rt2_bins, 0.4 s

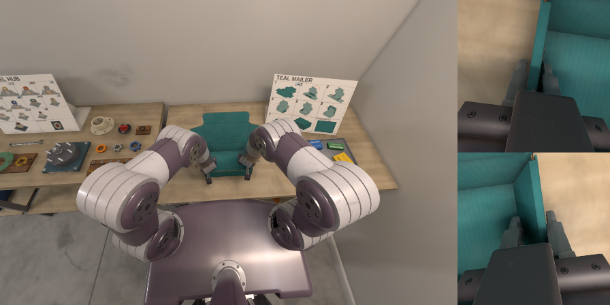R 421 -131 893, 47 -14 -87, 1 -99 16, 36. L 426 96 876, 52 14 -84, -1 -99 -17, 21. Base. Camera 6 -3 1669, 50 -3 -86, -6 -100 0

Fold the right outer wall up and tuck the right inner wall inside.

0 127 127 127 127 113 131 195 128 128 128 128 128 128 207 128 128 128
